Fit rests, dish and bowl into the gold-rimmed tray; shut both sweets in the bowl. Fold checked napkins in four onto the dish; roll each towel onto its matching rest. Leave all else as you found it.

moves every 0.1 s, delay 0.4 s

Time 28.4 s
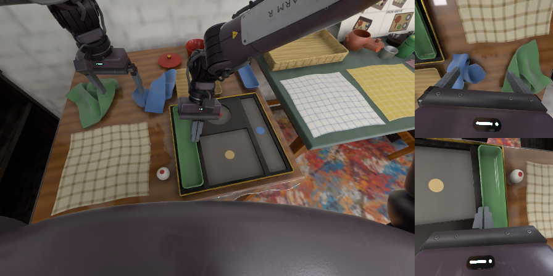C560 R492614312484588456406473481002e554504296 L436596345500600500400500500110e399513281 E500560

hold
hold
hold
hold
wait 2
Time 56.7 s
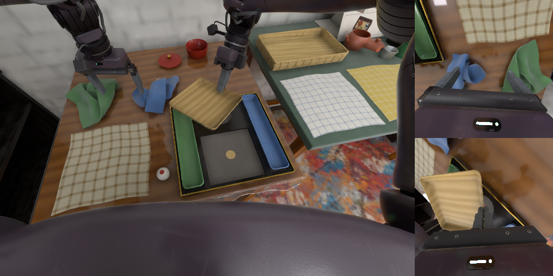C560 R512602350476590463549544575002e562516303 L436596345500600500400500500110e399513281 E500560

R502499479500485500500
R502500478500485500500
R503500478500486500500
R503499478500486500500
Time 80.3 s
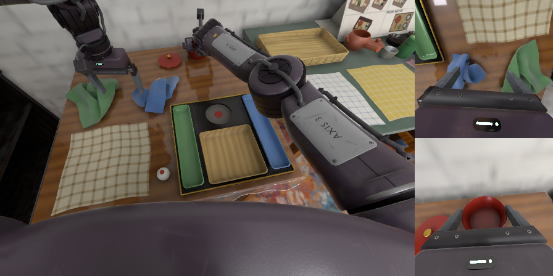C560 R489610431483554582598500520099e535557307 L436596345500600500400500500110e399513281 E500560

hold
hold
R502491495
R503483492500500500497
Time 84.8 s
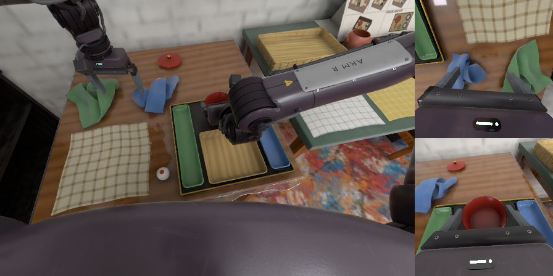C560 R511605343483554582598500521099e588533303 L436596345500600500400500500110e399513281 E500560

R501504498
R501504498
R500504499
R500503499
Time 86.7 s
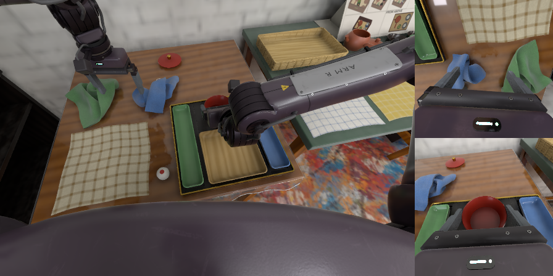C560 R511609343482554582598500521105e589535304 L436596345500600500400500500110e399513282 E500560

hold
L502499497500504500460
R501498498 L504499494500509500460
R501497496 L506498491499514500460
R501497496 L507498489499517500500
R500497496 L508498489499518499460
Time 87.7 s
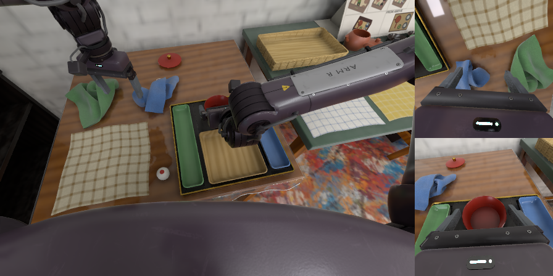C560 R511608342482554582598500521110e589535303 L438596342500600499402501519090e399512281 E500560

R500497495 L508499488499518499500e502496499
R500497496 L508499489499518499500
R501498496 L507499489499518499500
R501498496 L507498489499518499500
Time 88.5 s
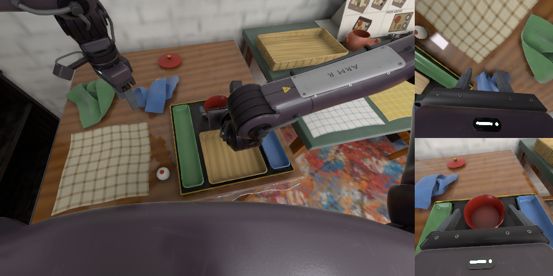C560 R512607340482554582598500521110e588534304 L444596333501600495427504568054e399509278 E500560

R501498495e496490499 L508499488499518498500
R501497495e495490499 L507499489499518498500
R500497496e495490499 L507498489499518498500
R501497497e495490499 L508498489499518498500
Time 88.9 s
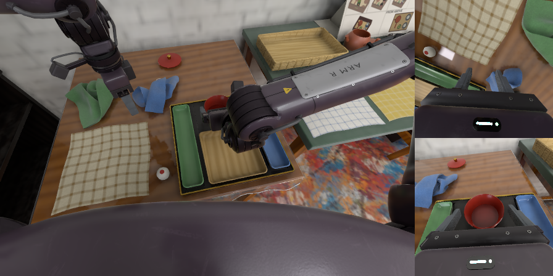C560 R512606339482554582598500521110e587532304 L447595328502600493449507586054e399508277 E500560

R501497495e495490499 L508498489499518498500
R503494491499500500500e494482495 L507499488499518498500
R506490487e494477492 L507500488499518498500
R508487487497500499500e501474487 L508500488499517498500
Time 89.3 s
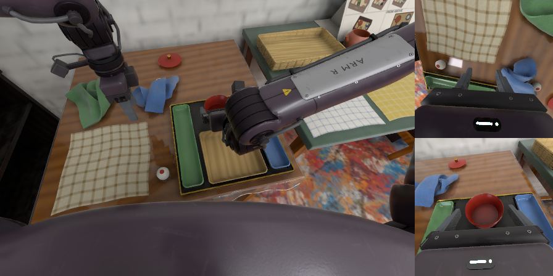C560 R512605337482554582598500521110e584527303 L450594324502600491475509596054e399507276 E500560

R510488490495500499500e511475482 L509501487499518498500
R512488495494500499500e525484480 L508502486499518497500
R514488498492500498500 L508503486499518497500
R515489500491500498500 L509503486499518497500e503497500
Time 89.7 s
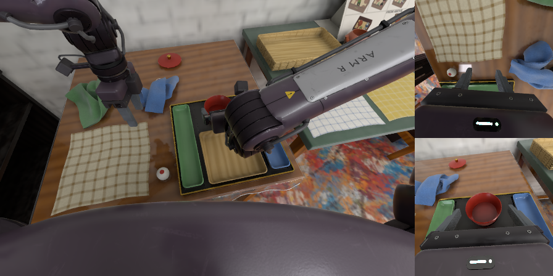C560 R513602334482555582598500521110e581520301 L453594319502599489503511599054e399506275 E500560

R516490502491500498500 L509504485498517497500
R516490504491500498500 L508505484498517497500
R515489504491500499500 L508505484499518497500
R515490503490500499500 L508505484499518497500e498507505
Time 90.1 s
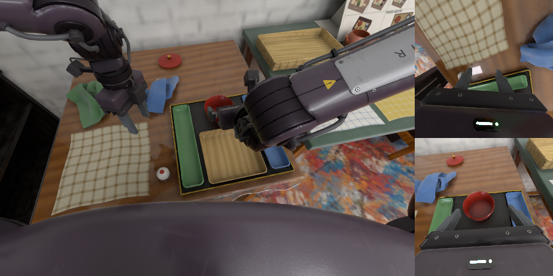C560 R519597332484563576598500521110e590512293 L456596314503599487530512595054e400505275 E500560

R516490504490500498500 L508505484499518496500e497509506
R515490504491500498500 L508505485499517496500e499505504
R515490504491500498500 L508505485499517496500
R516491504491500498500 L508505485499518496500
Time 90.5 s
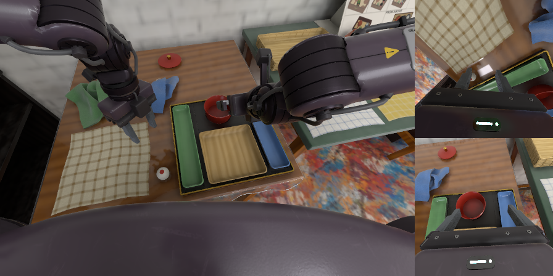C560 R525593333485573566598500521110e603514284 L460598307503599484555512583054e400505275 E500560

R515490504491500498500 L508505485499518496500
R515490504491500498500 L508505485499517496500
R515491504491500498500 L508505484499518496500
R515491503491501498500 L508505484499518496500
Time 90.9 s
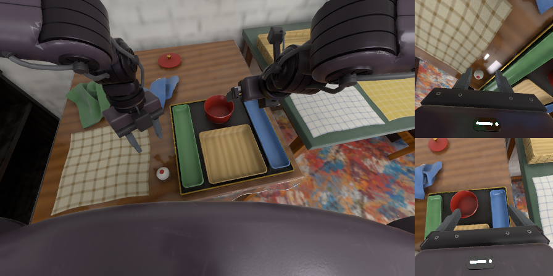C560 R532589335487583555598501521110e610515278 L464600301504598481576509565054e399507276 E500560

R515491503491501498500e496493499 L508505485499517496500
R511492503493500498500e495491499 L506503488499513496500
R508494502496500498500e495492499 L504502492499509497500
R504497500498500499500 L502501495
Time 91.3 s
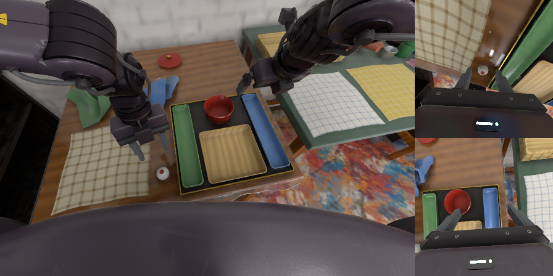C560 R539585338490590543598501521110e612515276 L467603294504598479591505541054e400507278 E500560

hold
hold
hold
hold
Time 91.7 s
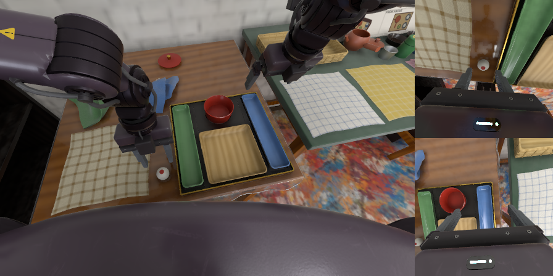C560 R544582339492594533598500521110e610512275 L470605289505597476598500522054e401507279 E500560

hold
L499499499
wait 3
L500501499
L500503498
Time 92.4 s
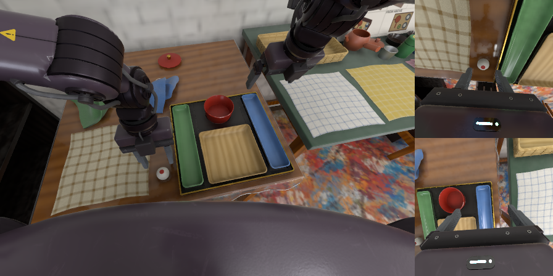C560 R544582339493594533598501521110e610512275 L470604289505597476598500521054e401508279 E500560

L500505497
L500505498
L500505498e502499502
L500505498
L500505498
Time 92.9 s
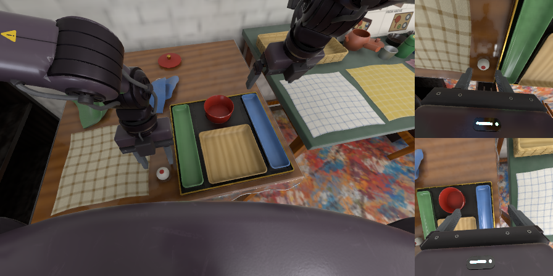C560 R544582339493594533598500521110e610512275 L470605289505597476598500521054e401508279 E500560

L500505498
L500505498
L500505498
L500505498
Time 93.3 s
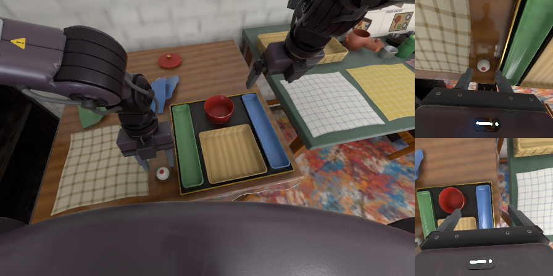C560 R544582339493594533598500521110e610512275 L470608288505597476598500521054e401508280 E500560

L501505498
L501505498
L500505498
L500505498e498507505
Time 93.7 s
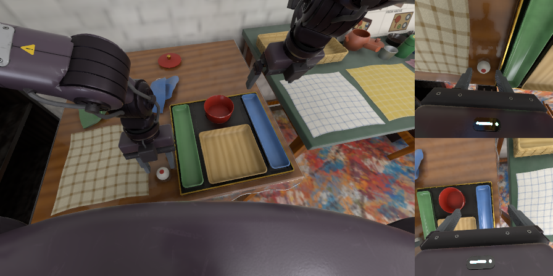C560 R544582339493594533598500521110e610512275 L470610287505597476598500521054e402509282 E500560

L500505497e498508505
L500505498e499506505
L500505498e499506505
L500505498e499507505
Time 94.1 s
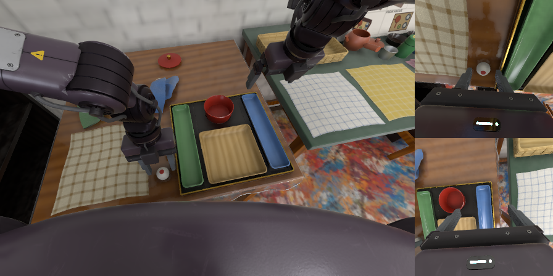C560 R544582339493594533598501521110e610512275 L470613287505597476598500521054e402510283 E500560

L500505498e500504504
L500505498501501499500
L500505498
L500503498500500500500
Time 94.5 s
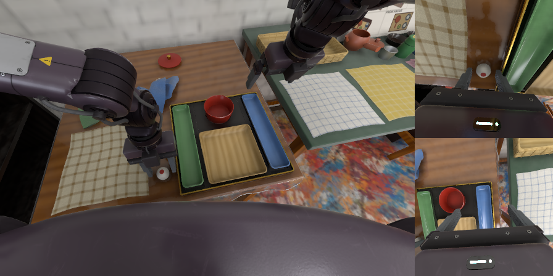C560 R544582339493594533598500521110e610512275 L470615286505597476598500521054e402513285 E500560

hold
hold
L500500499500500500497
L500500499500500500496
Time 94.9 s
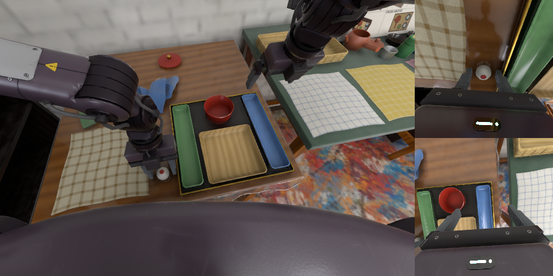C560 R544582339493594533598500521110e610512275 L470618286505597477598499520054e402515286 E500560

hold
hold
L499499499500500500497
hold
L500500499500500500497
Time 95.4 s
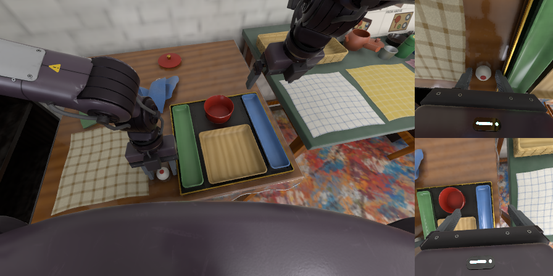C560 R544582339493594533598501521110e610512275 L470618286505597476598500520051e402515287 E500560

hold
L500499500501500500497
hold
L500499499500500500497
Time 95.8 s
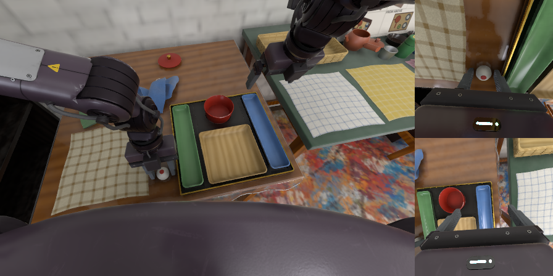C560 R544582339493594533598501521110e610512275 L470618285505597476598500521047e402515286 E500560

L500500499
L500500499500500500497
hold
L500500499500500500497
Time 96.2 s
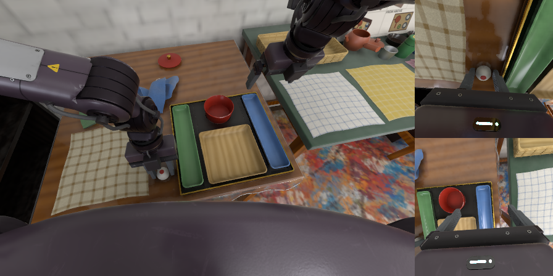C560 R544582339493594533598501521110e610512275 L470618286505597477598500520041e402515286 E500560

hold
hold
L500500499500500500496
L500500499500500500508
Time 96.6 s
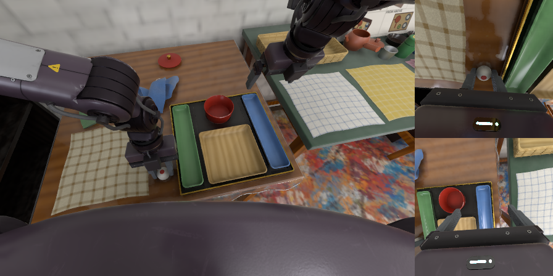C560 R544582339493594533598500521110e610512275 L470618286505597476598500521035e402515287 E500560

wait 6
L499491502
L499480504
L499471507
L500466510
L506468516
L514475522e516486503
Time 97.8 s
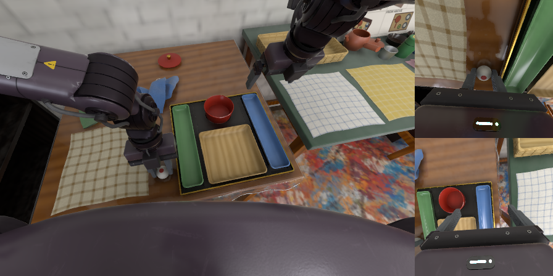C560 R544582339493594533598501521110e610512275 L470615286505597476598500521035e402515286 E500560

L520486527e525488512
L524495529e529493518
L525499529e530497519
L525499529e531498518
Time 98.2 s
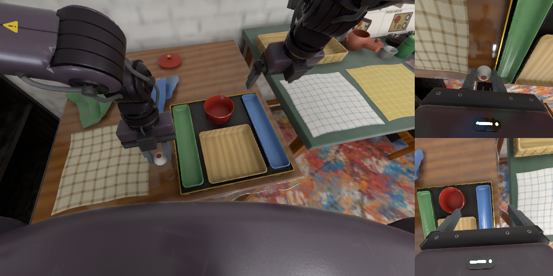C560 R544582339493594533598500521110e610512275 L472602292505597476598500521035e401510281 E500560

L525499529
L525499529
L525499529
L525498529
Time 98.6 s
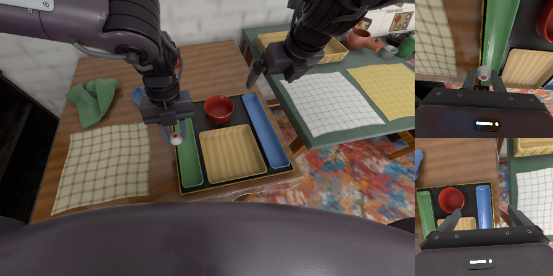C560 R544582339493594533598500521110e610512275 L482599305505597476598500520035e413506287 E500560

L525499528
L525499528
L525499529
L524499529
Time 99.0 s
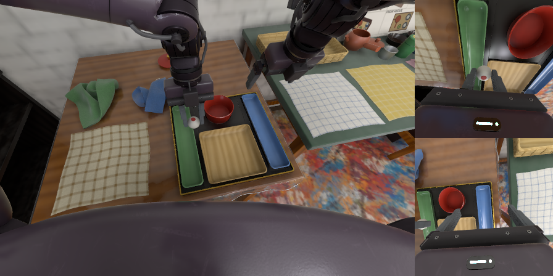C560 R544582339493594533598500521110e610512275 L494599319505597476598500520035e427506294 E500560

L523505525
L519512519
L511516508
L503515499
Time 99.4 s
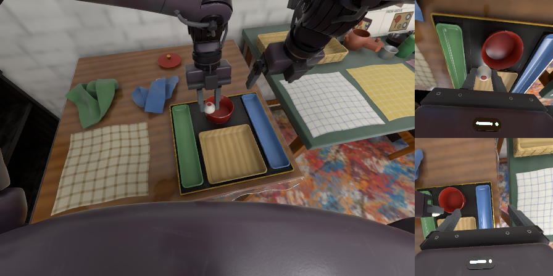C560 R544582339493594533598500521110e610512274 L505599332505597476598500520035e443508298 E500560

L499509497
L499502498
hold
hold
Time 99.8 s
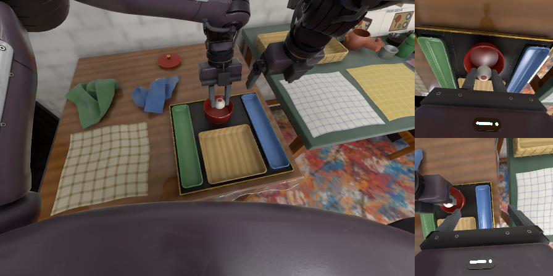C560 R544582339492594533598501521110e610512274 L512604338505597476598500520035e455513301 E500560

hold
L499501499
L499504498
L499505498
